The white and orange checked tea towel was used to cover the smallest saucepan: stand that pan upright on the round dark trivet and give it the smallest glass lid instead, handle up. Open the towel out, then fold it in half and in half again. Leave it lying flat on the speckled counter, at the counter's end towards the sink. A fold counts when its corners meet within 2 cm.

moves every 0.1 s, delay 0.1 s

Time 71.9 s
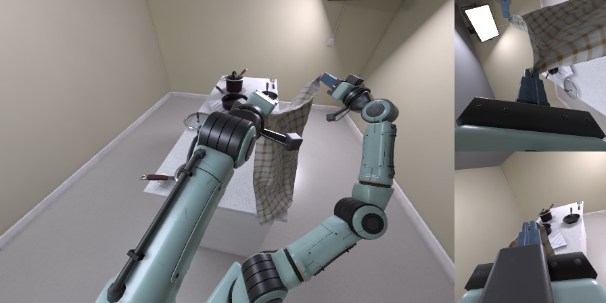C543 R587546407473489596593524529002e588604298 L519546347541523588457590496002e466565234

R461504543502503501500 L462505543513492500500
R462503542504504502500 L462504543515492499500
R463502541505505503500 L464501541517492499500
R464502541506505503500 L463501542518491499500
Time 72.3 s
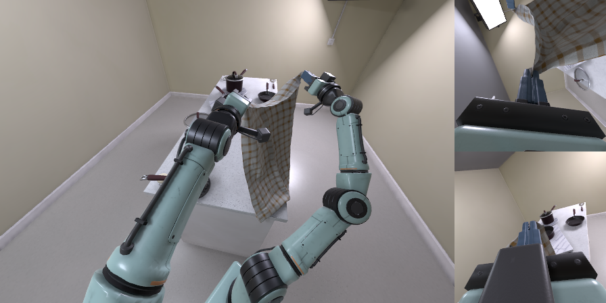C543 R576547420476486596593525527002e584602304 L508547360533510594458590505002e465566238

R462502543506506503500 L462501543518491499500
R462502543506506503500 L461502543518491498500
R464502541505506503500e465487526 L463501541517491498500
R467501537505505503500e463488526 L466501538516492498500
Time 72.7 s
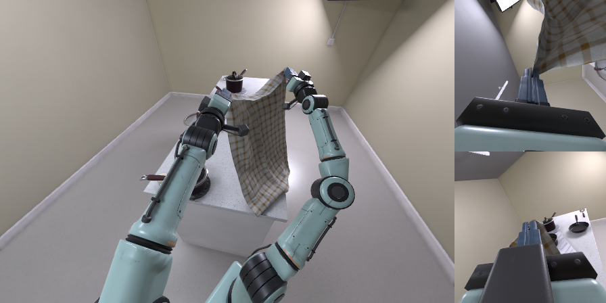C543 R562548436484478596594527522002e573597314 L493548376522488597458588521002e466573248

R475500529504504502500 L474500529513494499500
R483499520503503501500 L482500520509496500500
R490499510 L490500510505497500500
L496500504
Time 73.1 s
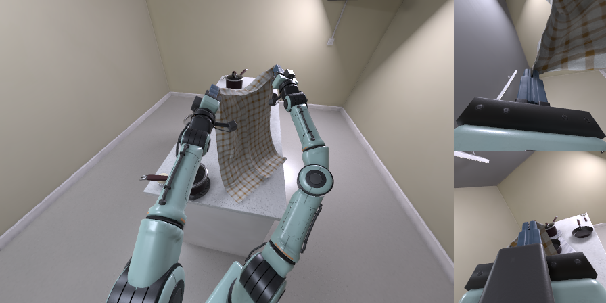C543 R555548445488474596594528519002e563595320 L486548385516476596457586529002e467579256

hold
R501500500 L501499500501500500500
hold
hold
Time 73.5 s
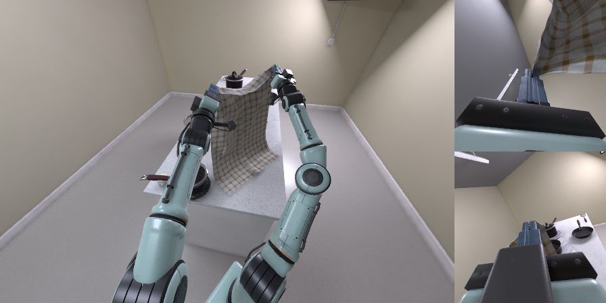C543 R554548445488474596594528519002e563595321 L486548385516475596457585530002e468579256

hold
hold
hold
hold
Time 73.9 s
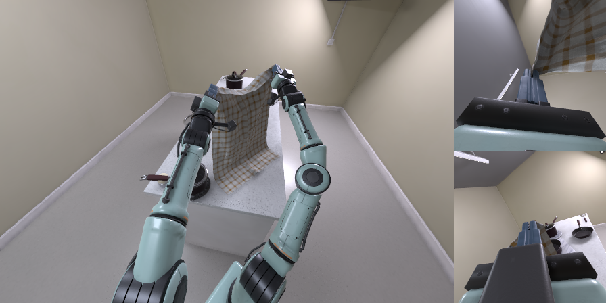C543 R554548445488474596594528519002e563595321 L486548385516475595457585530002e468579256

hold
hold
hold
hold
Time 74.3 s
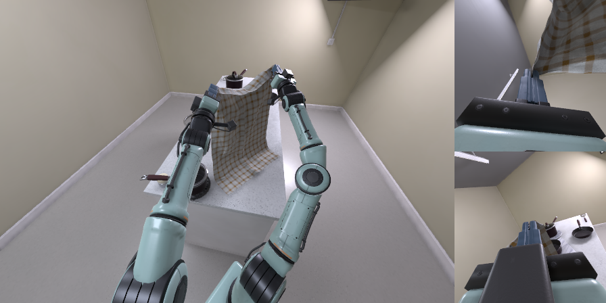C543 R554548445488474596594528519002e563595321 L486548385516475596457585530002e468579256

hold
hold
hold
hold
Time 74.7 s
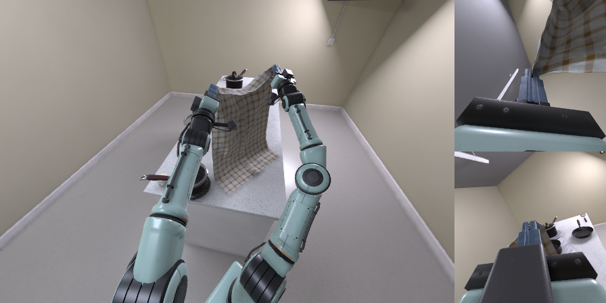C543 R554548445488474596594528519002e563595321 L486548385516475596457585530002e468579256

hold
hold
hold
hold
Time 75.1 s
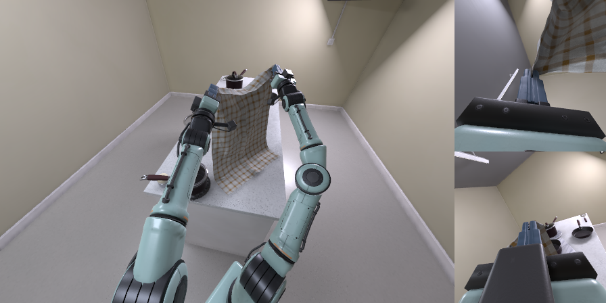C543 R554548445488474596594528519002e563595321 L486548385516475596457585530002e468579256

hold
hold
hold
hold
